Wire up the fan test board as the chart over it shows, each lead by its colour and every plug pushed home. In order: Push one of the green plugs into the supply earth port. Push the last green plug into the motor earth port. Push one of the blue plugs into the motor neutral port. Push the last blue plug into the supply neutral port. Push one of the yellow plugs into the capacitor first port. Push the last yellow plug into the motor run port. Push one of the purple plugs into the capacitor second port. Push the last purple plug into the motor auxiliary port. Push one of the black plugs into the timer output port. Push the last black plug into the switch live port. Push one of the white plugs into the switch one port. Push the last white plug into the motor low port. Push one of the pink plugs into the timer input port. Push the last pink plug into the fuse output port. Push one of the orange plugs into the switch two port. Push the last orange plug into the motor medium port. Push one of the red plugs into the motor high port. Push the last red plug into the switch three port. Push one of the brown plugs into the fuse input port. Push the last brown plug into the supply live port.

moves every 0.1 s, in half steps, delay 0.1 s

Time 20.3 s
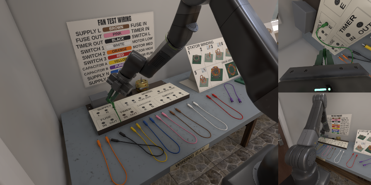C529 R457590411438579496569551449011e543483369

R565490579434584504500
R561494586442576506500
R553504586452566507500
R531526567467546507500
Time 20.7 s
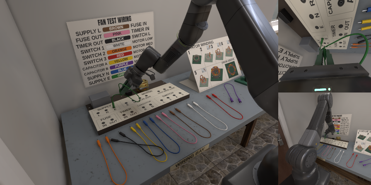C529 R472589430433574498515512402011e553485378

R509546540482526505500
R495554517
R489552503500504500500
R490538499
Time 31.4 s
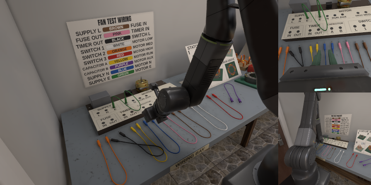C529 R502604390469576558588500548024e546472352

R488526521498500499500
R482542534
R481550538498500499500
R485546531
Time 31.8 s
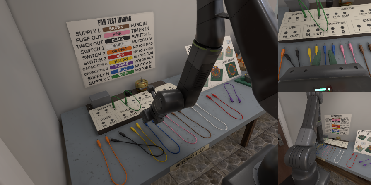C529 R499610396469576557588500548024e542476358

R490538520
R497526510500498500500
R499516504
R500506500500500500500
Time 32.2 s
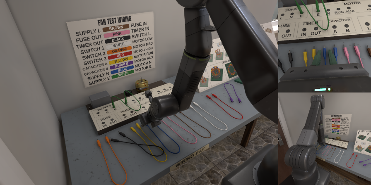C529 R497618400469577556587500549024e538484365

hold
hold
R502498499500500500476
hold
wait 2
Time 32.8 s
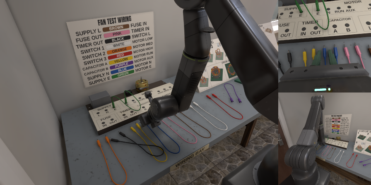C529 R497619400469577556588500548024e537485366

hold
hold
hold
hold
R502478499
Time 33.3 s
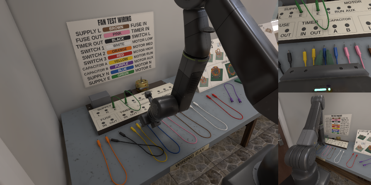C529 R497619400469577556588500548011e537485366

R502456499
R502430501497504503500
R501416511493512509500
R496422530481530522500
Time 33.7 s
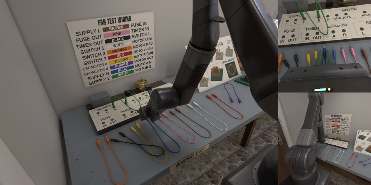C529 R497608400469577556589502546011e542478360

R490440549467550534500
R487458561454564545500
R486468563448570550500
R487474561442570550500
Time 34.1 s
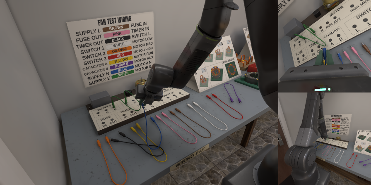C529 R494596411467582546594535505011e552470356

R486478556438570551500
R486480556434570550500
R486482556430568549500
R484482558428566550500
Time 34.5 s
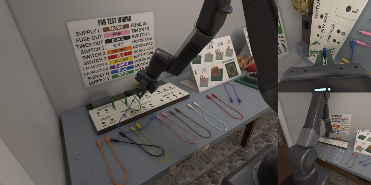C529 R491592423455585526561551440011e557472363

R484484562425564551500
R483488568426558548500
R481498567432548543500
R479522550451532532500
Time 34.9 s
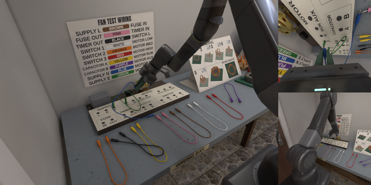C529 R487590438433574506511518402011e560481376

R479544531474518520500
R480552513489508509500
R482550503
R490538497
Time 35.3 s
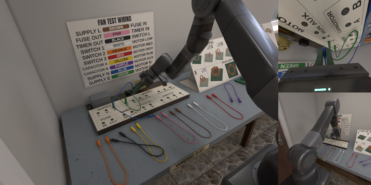C529 R483599444424565502497499400011e557493388

R495524496
hold
hold
hold
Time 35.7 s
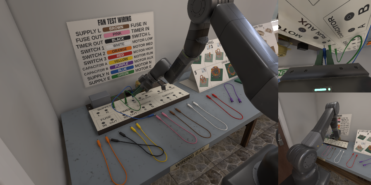C529 R482603444424565502497500400011e554497390

R501500498
hold
hold
hold
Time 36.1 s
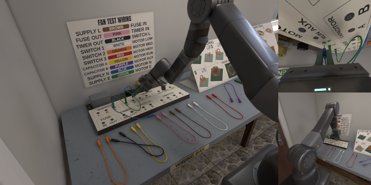C529 R482604444424566502497500400011e554497390

hold
hold
hold
hold
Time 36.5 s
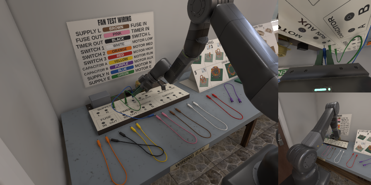C529 R482604444424566502497500400011e554497390

R501504498499500502500
R501512498499500504500
R501516498
R499516498
R499516498
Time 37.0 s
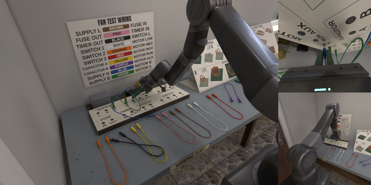C529 R482606444423564501497499400011e554499391

R501518498
R499522498501500498500
R499522498499500496500
hold
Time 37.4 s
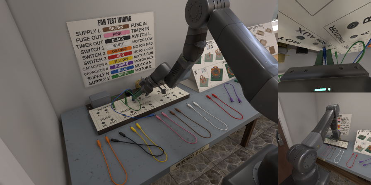C529 R481609444423564502498500400011e553501393

hold
R501504498501500498500
R502498499500500500500
hold
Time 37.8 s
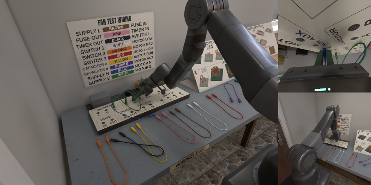C529 R481610444423564501498499400011e553501393

hold
R501496498500500500513
hold
hold
hold
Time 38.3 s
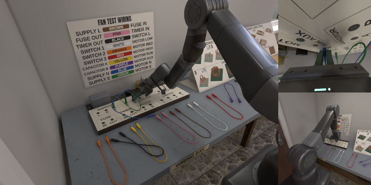C529 R481610444423564501498499400016e553501393

R502496499500500500517
R511486499
R519468499
R534440497
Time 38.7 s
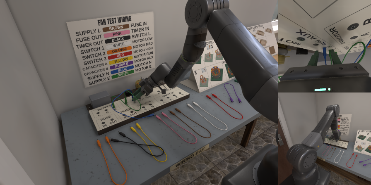C529 R483607444423564501498499400041e555499392

R547416497
R555402495502502501500
R553406490501506498500
R538432482501520496500
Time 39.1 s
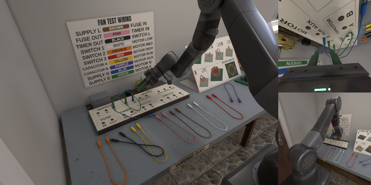C529 R491592443423564502497499400041e562488386

R524466474502534494500
R514500465505544489500
R513518462507552481500
R513526460505550474500
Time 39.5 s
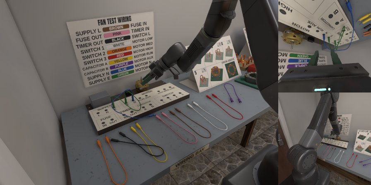C529 R497584439428567520475502403041e564476373

R515526463502542471500
R513522470501536473500
R511516476498530477500
R507512481497522482500
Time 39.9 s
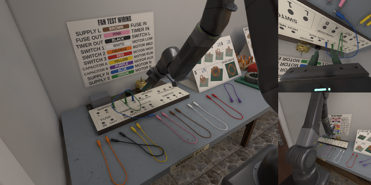C529 R500588432452577542447512416041e556471360

R507506491499514489500
R504500499500512492500e483500487
R504504493496510491500
R501508484494510492500
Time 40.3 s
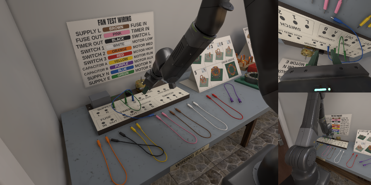C529 R502590430465582546437516424041e552470356

R504508487492514491500
R509512484485526485500
R514520473475538478500
R515526461460544478500
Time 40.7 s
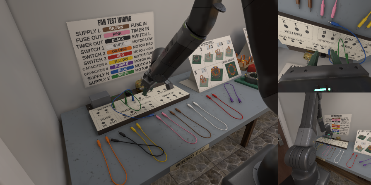C529 R503592427477587544430516431041e548471353

R515528454451544482500
R509526455449536490500
R505520460455526496500
R504512472467518499500
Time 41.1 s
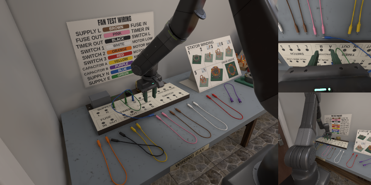C529 R505598418499599517413507451041e542475355

R503504482480510498500
R502500492490504499500
R501500496
hold
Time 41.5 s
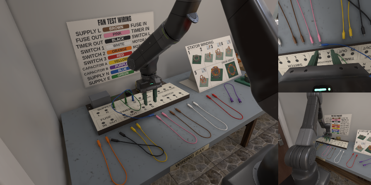C529 R505600414500600500409500458041e541477358

hold
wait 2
R504498501
hold
hold
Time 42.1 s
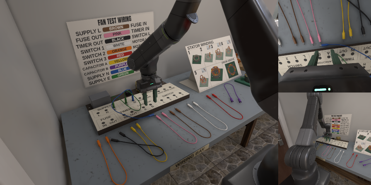C529 R505600414500600500409500458041e541477358

hold
R502518499500498500500
R502538499500494500500
R502556499500492500500
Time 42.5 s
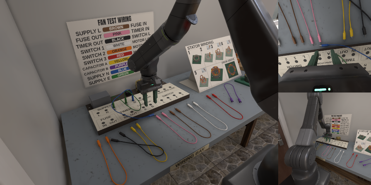C529 R505603414500600500410500457041e541478359

R502560499500492500500
R504554499
R504542499
R502526499501498502500
